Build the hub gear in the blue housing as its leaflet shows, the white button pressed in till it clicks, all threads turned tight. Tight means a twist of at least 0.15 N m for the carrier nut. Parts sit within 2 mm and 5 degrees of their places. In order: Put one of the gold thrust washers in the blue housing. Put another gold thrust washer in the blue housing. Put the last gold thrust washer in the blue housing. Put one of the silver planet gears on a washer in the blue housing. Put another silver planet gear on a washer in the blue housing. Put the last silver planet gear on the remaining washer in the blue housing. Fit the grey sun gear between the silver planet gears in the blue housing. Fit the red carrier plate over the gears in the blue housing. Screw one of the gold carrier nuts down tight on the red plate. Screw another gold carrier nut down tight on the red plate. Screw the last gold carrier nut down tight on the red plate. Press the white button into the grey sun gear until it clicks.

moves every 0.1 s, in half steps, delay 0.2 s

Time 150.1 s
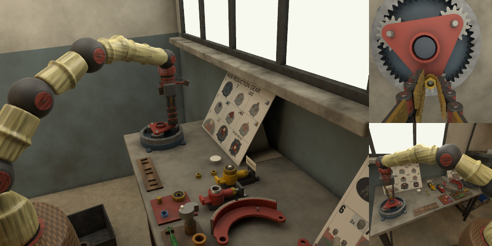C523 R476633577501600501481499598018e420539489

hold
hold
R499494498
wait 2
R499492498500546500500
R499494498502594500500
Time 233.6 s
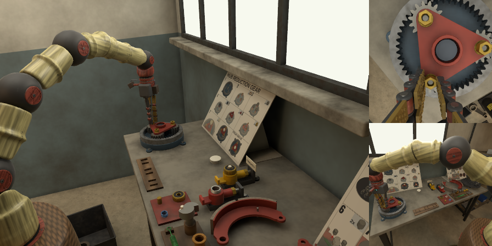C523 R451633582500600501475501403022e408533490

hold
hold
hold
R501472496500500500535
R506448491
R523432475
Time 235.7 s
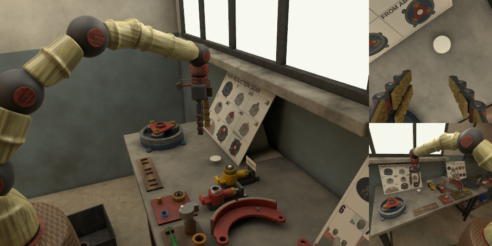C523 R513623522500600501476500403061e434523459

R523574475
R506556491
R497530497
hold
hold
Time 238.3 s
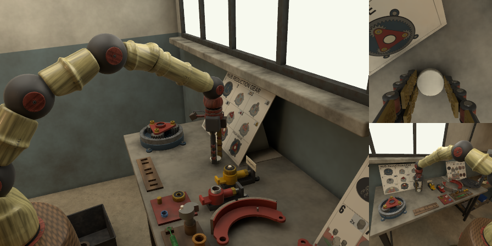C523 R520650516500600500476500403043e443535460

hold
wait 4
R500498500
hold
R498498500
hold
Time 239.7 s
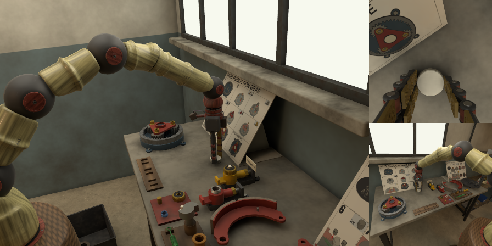C523 R520648516500600500476500403043e442533460

R482384516
R463392534
R438424557
R421452575
R406482586
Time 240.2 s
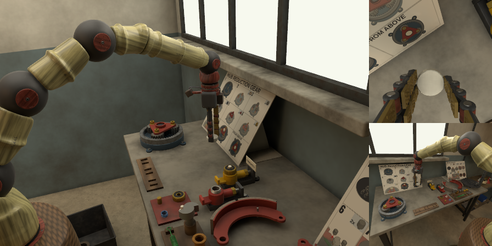C523 R515623521500600500476500403043e434523459

R404490589
R404496589
R406496588
R406498588
R406496588
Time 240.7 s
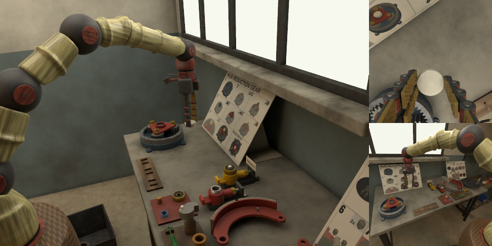C523 R492619543500600499475500403043e423521469

R406496588
R409498584502500500500
R420512573
R436524558
R461538532
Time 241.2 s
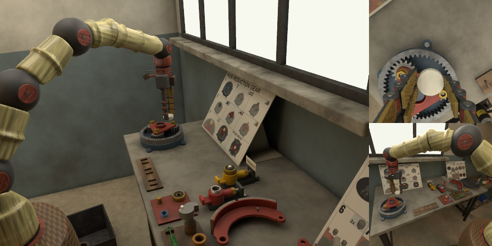C523 R468619566500600500476500403043e413525480

R484538513
R498524500
hold
hold
R499496496
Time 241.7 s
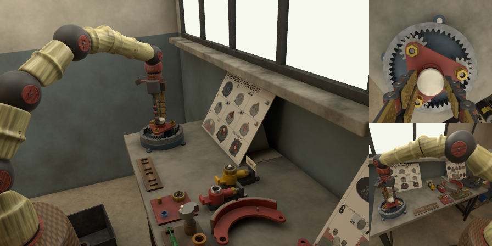C523 R462628573500600500475500403043e412529484

hold
hold
hold
hold
hold
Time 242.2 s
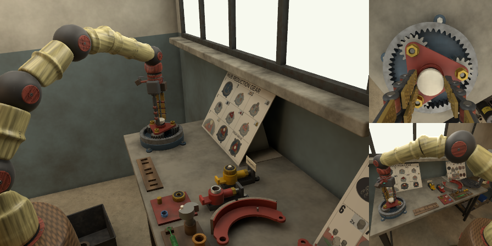C523 R462628573500600500475500403043e412529484

R501498494
R504500493
R503502495
R501504496
R499506498
R499508498
R499512498
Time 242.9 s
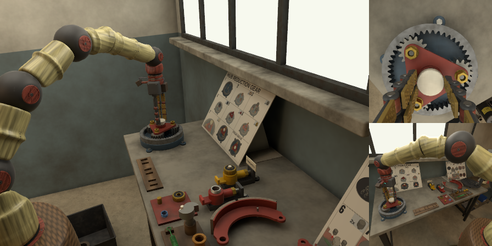C523 R462629572500600500475500403043e412529484

R499516498
R499520498
R499524496
hold
hold
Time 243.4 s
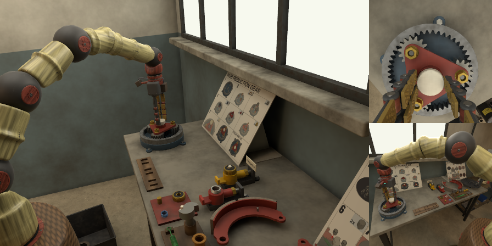C523 R462630573500600500475500403043e413530485

hold
R501508496
R501502496
R501498496
R501494496
R501492496
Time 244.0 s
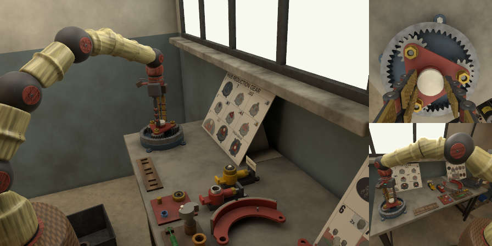C523 R462630573499600500476500403043e413530484

hold
hold
R501492496500500498514
hold
hold
hold
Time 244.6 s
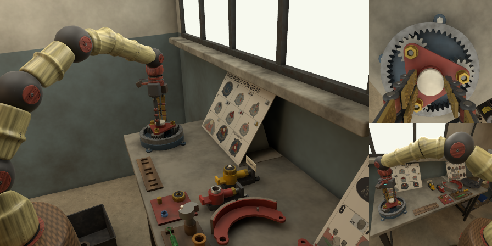C523 R462630573499600500476500403043e413529484

R499494496
hold
hold
hold
hold
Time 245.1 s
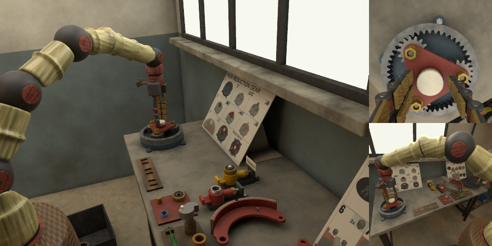C523 R462629572500600500476500403057e413529484

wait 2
R499472496500500500540
R499446496502500500540
R497424495512500503540
R495424488521500505540
R492426484535500509540
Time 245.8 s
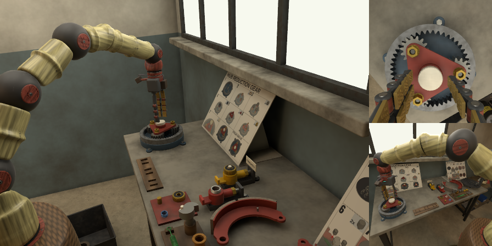C523 R462622572499600503476503403057e412525481

R486430480546500514540
R484432480551500517540
R486430480555500518540
R486430480557500518540
R487430478558500516540
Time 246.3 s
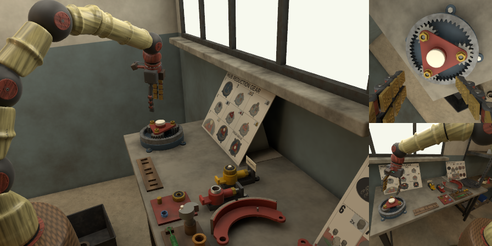C523 R459604568489591540474536411091e407508460

R486430480554500515532
R486434480550500515500
R491448485540500512500
R495462488529500509500
R498478493515500506500
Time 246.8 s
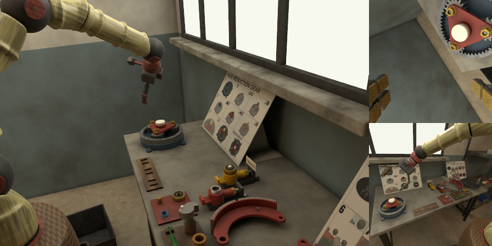C523 R456588564480563575468568434132e403502443

hold
hold
hold
hold
hold
hold
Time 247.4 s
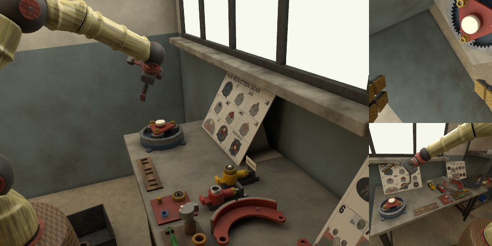C523 R456586563478558579466571439132e403502441

R497498497
hold
hold
hold
hold
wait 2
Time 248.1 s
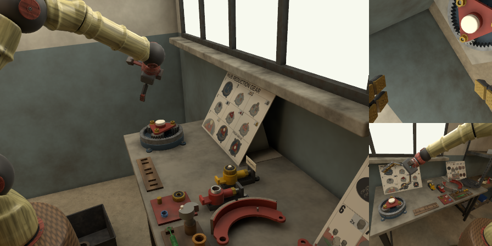C523 R455586563478558579466571438132e403502441

hold
hold
hold
hold
hold
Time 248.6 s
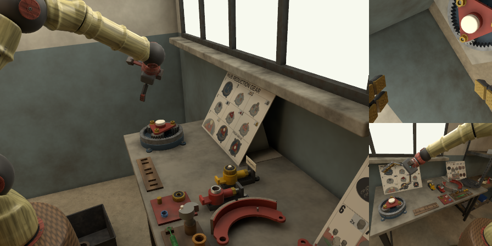C523 R455586563478558579466571438132e403502441

done
